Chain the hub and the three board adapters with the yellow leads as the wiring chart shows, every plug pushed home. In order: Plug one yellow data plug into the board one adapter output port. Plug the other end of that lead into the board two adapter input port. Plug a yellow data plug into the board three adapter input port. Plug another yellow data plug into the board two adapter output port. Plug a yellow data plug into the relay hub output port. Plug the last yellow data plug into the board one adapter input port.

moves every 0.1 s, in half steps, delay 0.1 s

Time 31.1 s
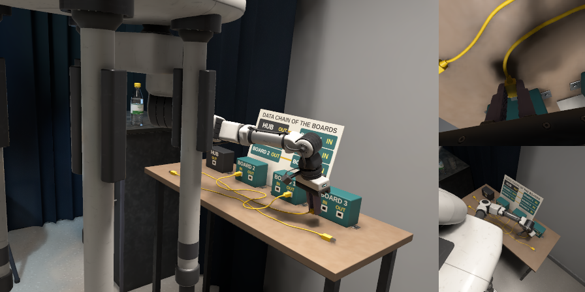C513 R585617535522597514448500585016e498562578

R508502516500480500500
R504502511500488500500
R501502504
hold
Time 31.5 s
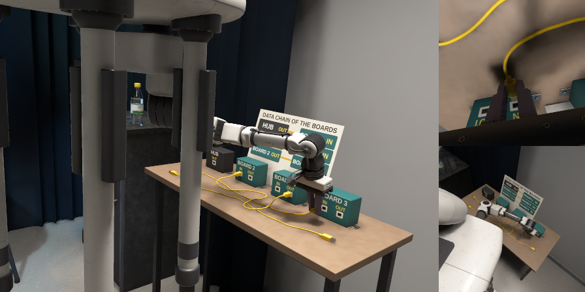C513 R586617537520597517437500578016e499563578

hold
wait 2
R505500503
R512498504
R513498506
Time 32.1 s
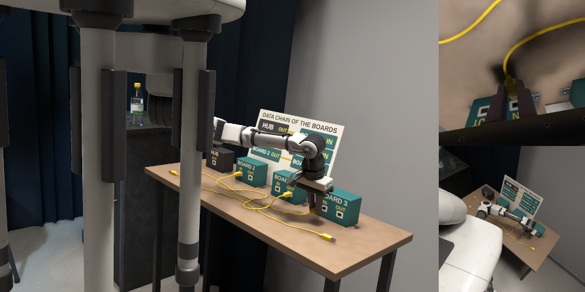C513 R588617538520597517437500578016e499563577

R511500507
R511500507
R511500507
R511500507
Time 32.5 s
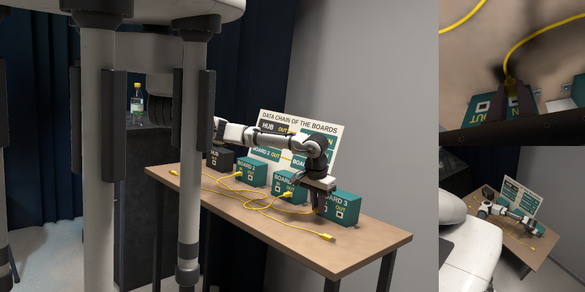C513 R590617539520597517437499578016e501562577

R509500510
R512500511
R514500512
R517500513502500499500e509488501
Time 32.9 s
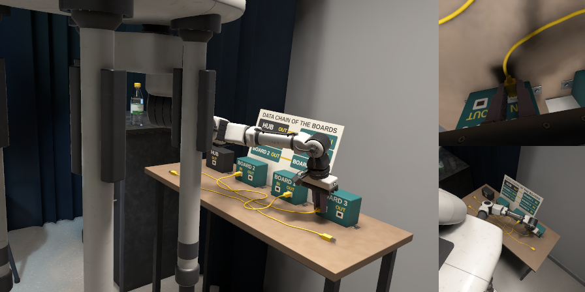C513 R592617541519597516437499578016e502562577

R517500513e507488502
Re503494501
R509500508
hold
hold
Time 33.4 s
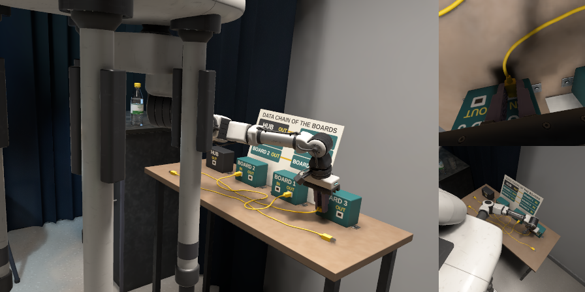C513 R593617542519597517438499578016e503561577

R503500503
R497500499
R497500497
hold
hold
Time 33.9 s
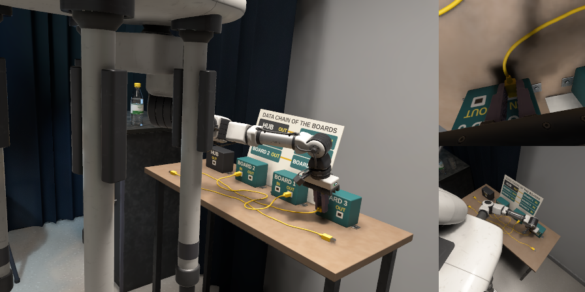C513 R593617542520596517437499578016e502561577

R497498497501500502515
hold
R497498497498500501500
hold
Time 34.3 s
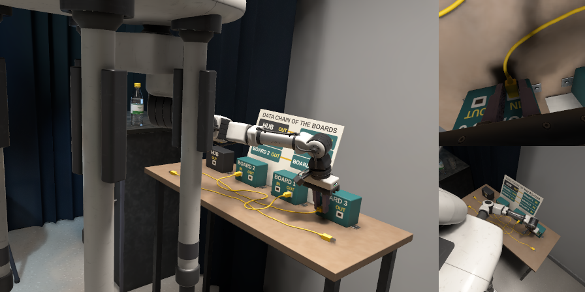C513 R592617541520596517437499578031e502561577

hold
R500502500
hold
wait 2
R482474489
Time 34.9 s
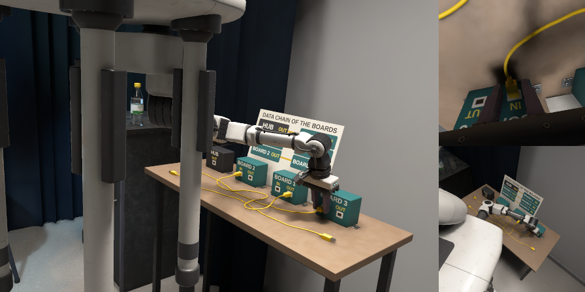C513 R592617541520597517437499578031e502561577

R459452484500498500500
R435456502500494500500
R418476527500488500500e428492524
R416492553500480500500e411496523
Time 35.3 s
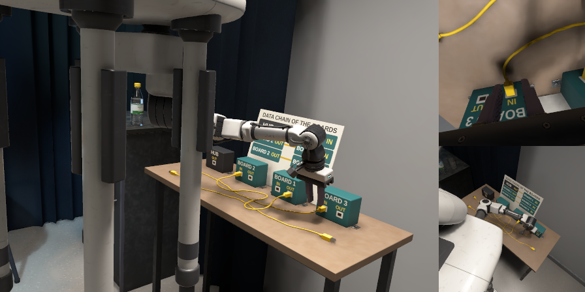C513 R582609541520596518435499576031e492559581

R420502570501474502500e407500518
R423506580501472502500
R426504583500470500500
R428502583500470500500e411500500
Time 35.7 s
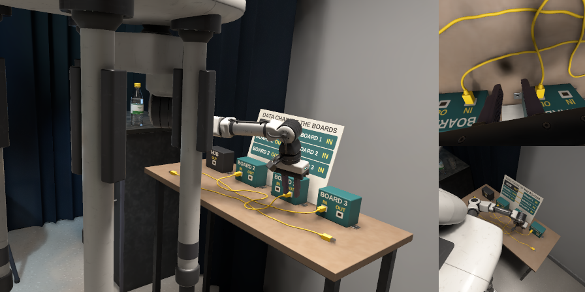C513 R565609556516596521422499562031e471560583

R430502582501470502500e417496498
R431502584499470503500e420498493
R431502584498470501500e422498488
R429500584500470500500e428494486
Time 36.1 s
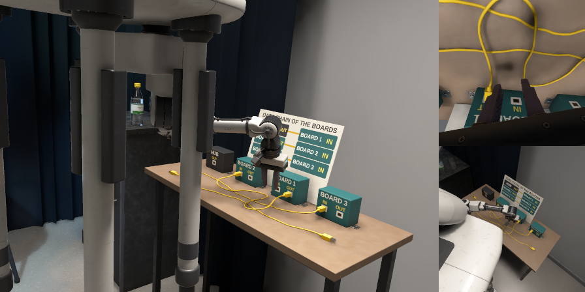C513 R549609575510597524410499543031e453560582

R428500583502470499500e431498483
R430502582500470500500e437496483
R431502584501470502500e448494483
R429500584501470502500e450494483
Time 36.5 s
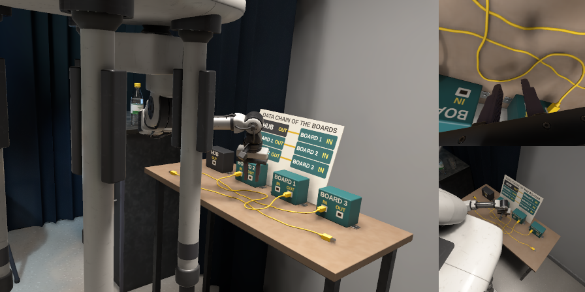C513 R534610593505597525402500521031e439559578

R428500583500470500500e454496481
R428502583500470500500e458496482
R430502582500470500500e468494485
R430502582502470499500e475496487
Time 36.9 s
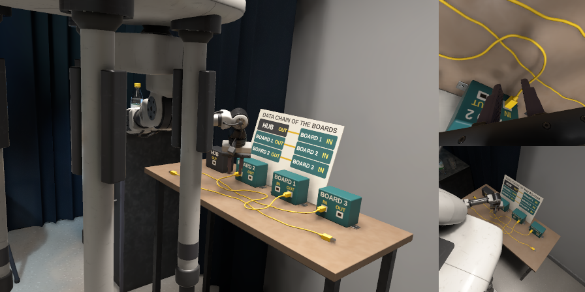C513 R518610611499597525400499498031e430558574

R430500582503470501500e477496489
R430500582501472502500e485492494
R428502583500472500500e488494496
R428502583500470500500e493494498
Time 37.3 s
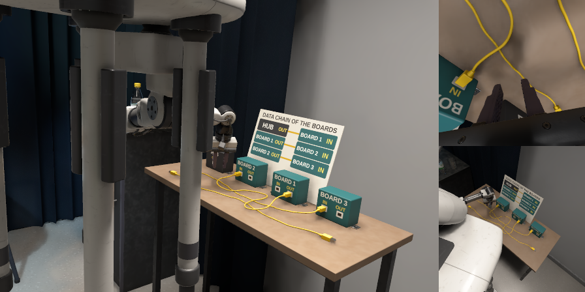C513 R503610629493597525403499476031e426557572

R430500582502470499500e501494502
R430500582502470499500e506492506
R430502582500470500500e511492509
R432502581501476502500e516490511
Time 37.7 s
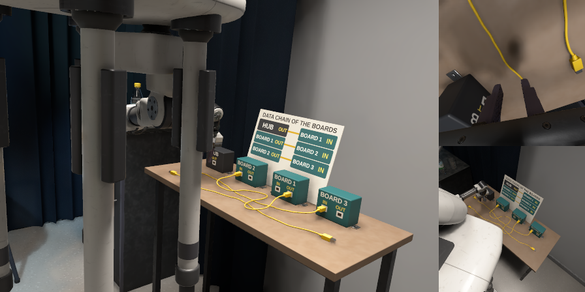C513 R487611647488597522411499455031e427555574

R433502579503480501500e519488513
R441500570502486499500e519488513
R453498555e516490511
R475500532
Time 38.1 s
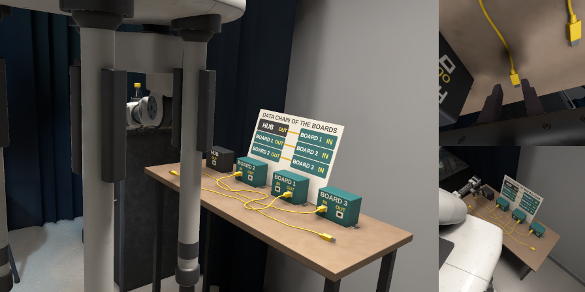C513 R474611663485597520418499443031e431553576

R493500511
hold
R500500500
R500504500
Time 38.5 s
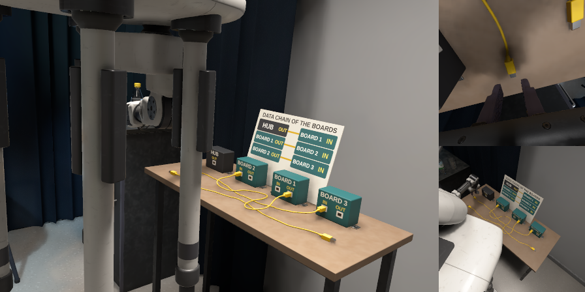C513 R472611666485597521417500444031e432553577

R503522495501498502500
R506540492
R506550492500498500500
R503548495
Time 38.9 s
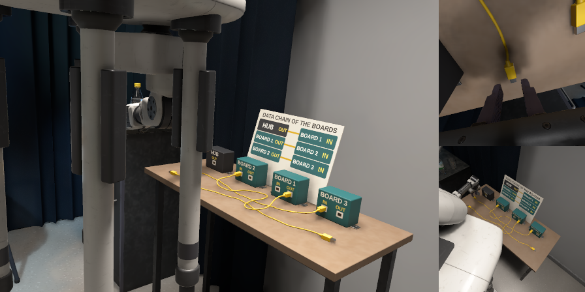C513 R472617665484596521418499443031e432557576

R501538497
R502524499
R502512499e500500500
hold
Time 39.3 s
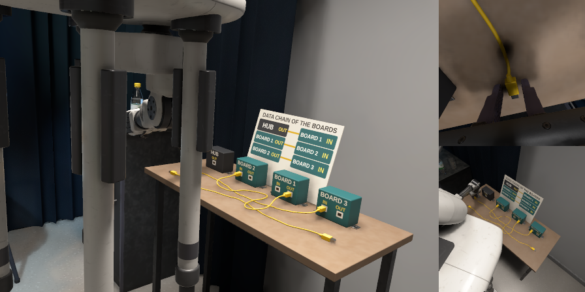C513 R473624664484596521418499442031e433559575

hold
R500502500500500500469
hold
hold
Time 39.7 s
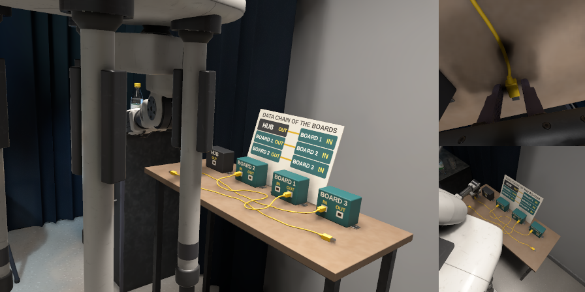C513 R473624664484596521418499442028e433559575

R500502500
hold
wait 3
R511474488500504500500
R524446475500510500500
